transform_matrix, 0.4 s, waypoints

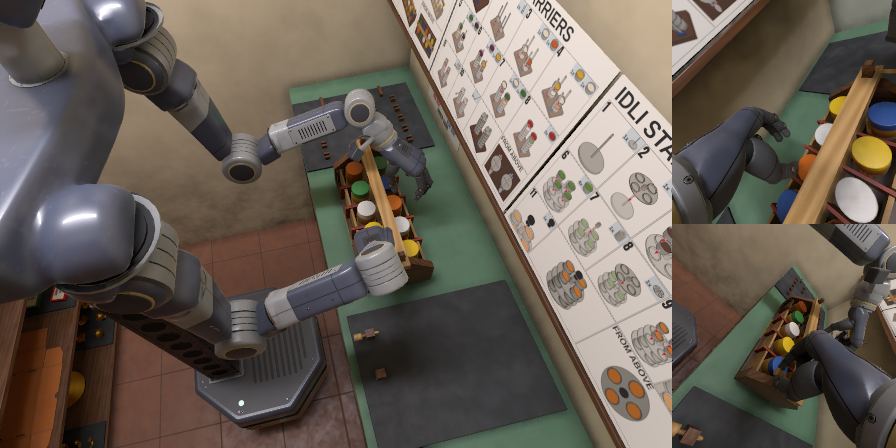R 424 -113 155, 17 0 -98, 0 100 0, 3, tips 16 34 124, 17 58 125, 6 45 63, -10 43 56, -22 42 51. L 554 57 145, 2 -12 -99, -81 58 -9, 40, tips 15 -19 125, 24 -75 126, 6 -74 125, -10 -40 66, -22 -39 60. Base. Camera 308 -485 944, 6 52 -85, 97 -22 -6
right matrix: -0.985 -0.003 0.173 0.424 -0.003 1.000 -0.002 -0.113 -0.173 -0.003 -0.985 0.155; gripper: 0.003; thumb: 0.016 0.034 0.124; index: 0.017 0.058 0.125; middle: 0.006 0.045 0.063; ring: -0.010 0.043 0.056; little: -0.022 0.042 0.051
left matrix: -0.587 -0.810 0.020 0.554 -0.805 0.580 -0.125 0.057 0.089 -0.090 -0.992 0.145; gripper: 0.040; thumb: 0.015 -0.019 0.125; index: 0.024 -0.075 0.126; middle: 0.006 -0.074 0.125; ring: -0.010 -0.040 0.066; little: -0.022 -0.039 0.060
base: 0.000 0.000 0.000

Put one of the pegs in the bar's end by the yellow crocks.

right matrix: -0.987 -0.002 0.159 0.427 -0.002 1.000 -0.001 -0.113 -0.159 -0.001 -0.987 0.152; gripper: 0.000; thumb: 0.018 0.048 0.119; index: 0.018 0.046 0.121; middle: 0.006 0.044 0.063; ring: -0.010 0.042 0.056; little: -0.021 0.042 0.051
left matrix: -0.586 -0.810 0.020 0.554 -0.805 0.580 -0.125 0.057 0.090 -0.089 -0.992 0.145; gripper: 0.041; index: 0.024 -0.074 0.126; little: -0.021 -0.039 0.060
